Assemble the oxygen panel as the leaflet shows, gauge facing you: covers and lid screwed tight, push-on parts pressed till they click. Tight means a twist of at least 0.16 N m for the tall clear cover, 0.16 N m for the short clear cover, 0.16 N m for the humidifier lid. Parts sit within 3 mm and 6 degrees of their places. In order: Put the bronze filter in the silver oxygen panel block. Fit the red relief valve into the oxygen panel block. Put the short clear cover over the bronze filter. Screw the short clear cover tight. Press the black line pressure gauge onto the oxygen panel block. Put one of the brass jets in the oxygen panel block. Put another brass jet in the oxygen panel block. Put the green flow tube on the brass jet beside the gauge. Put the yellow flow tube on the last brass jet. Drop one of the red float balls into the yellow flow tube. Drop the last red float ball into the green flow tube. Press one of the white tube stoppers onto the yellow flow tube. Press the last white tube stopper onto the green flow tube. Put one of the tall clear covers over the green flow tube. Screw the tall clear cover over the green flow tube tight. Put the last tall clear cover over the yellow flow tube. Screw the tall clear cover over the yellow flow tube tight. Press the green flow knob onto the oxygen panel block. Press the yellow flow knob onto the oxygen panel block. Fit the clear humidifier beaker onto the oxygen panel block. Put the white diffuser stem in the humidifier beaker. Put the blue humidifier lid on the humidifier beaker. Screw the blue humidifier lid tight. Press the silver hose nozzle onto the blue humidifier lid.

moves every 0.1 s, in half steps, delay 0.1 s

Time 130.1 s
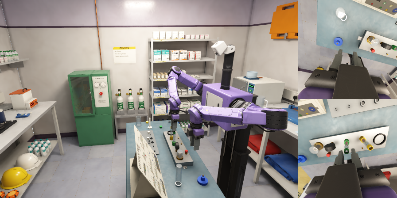C519 R539660543500600500484500599026e548570619 L562651470500600500475500597032e631585424

R386548570500486500500e480556554
R379568577500486500500e479564547
R381574576500486500500e479568538
R384578576501486501500e481568532
R385580574500486503500e482570521
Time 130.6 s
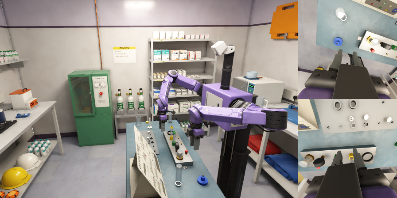C519 R516671557501600500474500597036e544583629 L562651470500600500475501597032e631585424

R388580572500484503500e484570515
R396578566499484501500e484568504
R421568550500486503500e489556500
R448554532500490503500e490542493
R474534514500494503500e494526494
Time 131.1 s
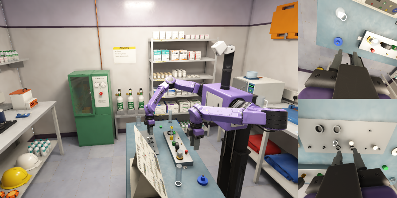C519 R496686570501600500464500593036e542594630 L562651470500600500475501597032e631585424

hold
hold
hold
hold
R499514499
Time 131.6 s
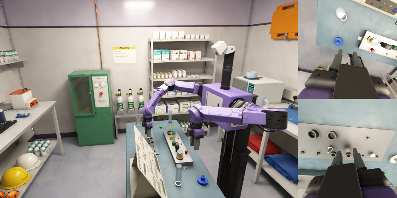C519 R493690572500600500462500592036e541597630 L562651470500600500475501597032e631585424

R499528499
R499540499
R499540499
R500528500
hold
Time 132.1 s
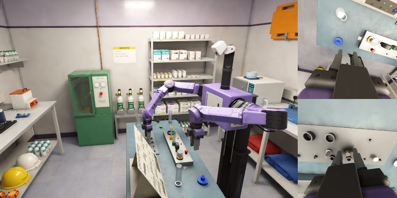C519 R492697572500600500462500592036e540601628 L562651470500600500475501597032e631585424

R500502500500500500500
R500498500500500500464
hold
R500500500
hold
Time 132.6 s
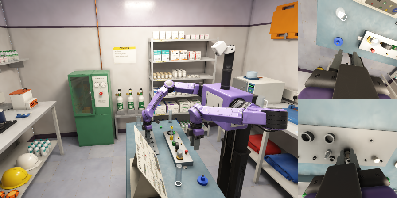C519 R492697572500600500462500592017e540601627 L562651470500600500475501597032e631585424

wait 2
R507480499
R518458496e506476517
R544430490e513454530
R571416483e518442535
R593406478e522432534
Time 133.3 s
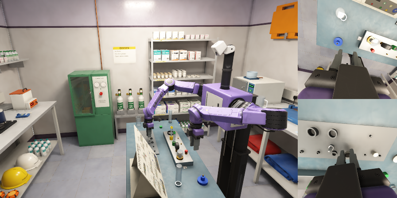C519 R498688570499600500462500592016e542595632 L561651470501600500475501597032e631585424

R605404475e525430531
R612406474e527432524
R613410472e528434520
R616412472e530436516
R615416474
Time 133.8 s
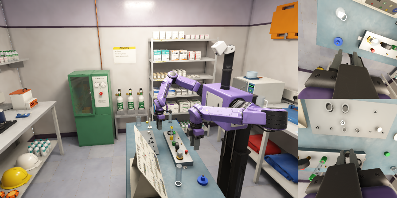C519 R518670565499600500462500592016e546583637 L562651470501600500475501597032e631585424

R606430477
R592450479
R567480485
R541504490
R518514496
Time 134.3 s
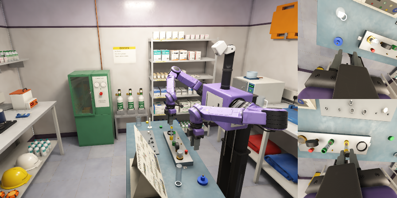C519 R537659561499600500462500592016e552572637 L562651470500600500475501597032e631585424

hold
hold
hold
R501500499500498500500
Re497508503
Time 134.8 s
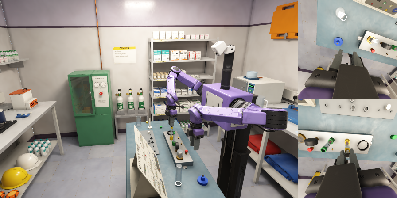C519 R539661561500600500462500592016e551572636 L562651470500600500475501597032e631585424

hold
hold
hold
hold
R500504500
R500508500
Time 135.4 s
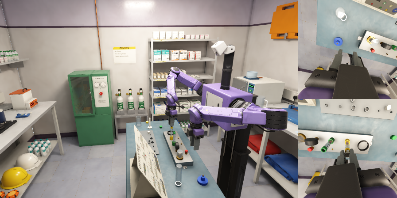C519 R539661560500600500461500592016e551573637 L562651470500600500475501597032e631585424

R499512501
R499514501
R500514500
R500514500
R501514499
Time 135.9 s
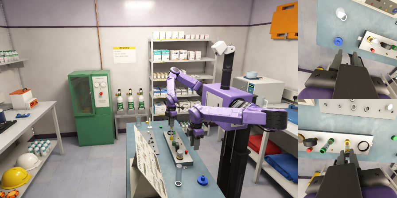C519 R539663561500600500461500592016e550574636 L562651470500600500475501597032e631585424

R500518500
R500520500
hold
hold
R499510501
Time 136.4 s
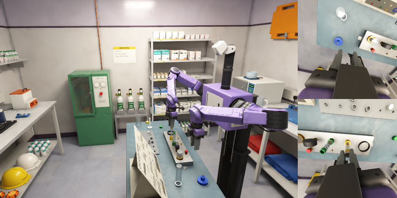C519 R539664560500600500461500592017e550574635 L562651470500600499475501597032e631585424

R499502501499500499516
R499500501
hold
hold
R503492500
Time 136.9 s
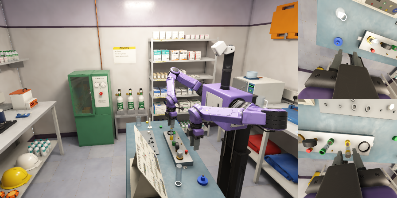C519 R538664560500600499461501592033e550574636 L561651470501600500475501597032e631585424

R500474503501496501500
R493458507500488500500e511492517
R470460524500470500500e510508535
R446478545500454500504e507530550
R416512569500442500500e503552559
